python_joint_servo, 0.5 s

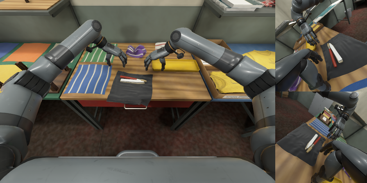R joints 60 54 -53 92 100 -64 -39, 611 -106 859, 0 0 -100, 16 99 0, 79, tips 17 -1 124, 28 95 125, 6 95 124, -17 94 121. L joints 59 43 -42 74 98 -79 -56, 646 132 860, 0 0 -100, -2 100 0, 76, tips 17 -1 124, 28 -92 125, 6 -95 125, -17 -93 121. Torso joints 561. Base. Head 0 55. Camera 122 0 1305, 57 0 -82, 0 -100 0
right.servo_j([1.047, 0.939, -0.932, 1.598, 1.753, -1.124, -0.681])
right.gripper.move(0.079)
right.move_thumb(0.017, -0.001, 0.124)
right.move_index(0.028, 0.095, 0.125)
right.move_middle(0.006, 0.095, 0.124)
right.move_ring(-0.017, 0.094, 0.121)
left.servo_j([1.033, 0.752, -0.736, 1.291, 1.706, -1.383, -0.974])
left.gripper.move(0.076)
left.move_thumb(0.017, -0.001, 0.124)
left.move_index(0.028, -0.092, 0.125)
left.move_middle(0.006, -0.095, 0.125)
left.move_ring(-0.017, -0.093, 0.121)
torso.move(0.561)
base.move(0.000, 0.000, 0.000)
head.move(-0.001, 0.959)

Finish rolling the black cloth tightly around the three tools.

right.servo_j([1.068, 0.901, -0.973, 1.572, 1.753, -1.104, -0.693])
right.gripper.move(0.063)
right.move_thumb(0.017, 0.007, 0.124)
right.move_index(0.027, 0.085, 0.125)
right.move_middle(0.006, 0.086, 0.124)
right.move_ring(-0.016, 0.085, 0.121)
left.servo_j([1.038, 0.718, -0.747, 1.254, 1.708, -1.395, -1.028])
left.gripper.move(0.062)
left.move_thumb(0.017, -0.007, 0.124)
left.move_index(0.027, -0.085, 0.125)
left.move_middle(0.006, -0.085, 0.125)
left.move_ring(-0.016, -0.084, 0.121)
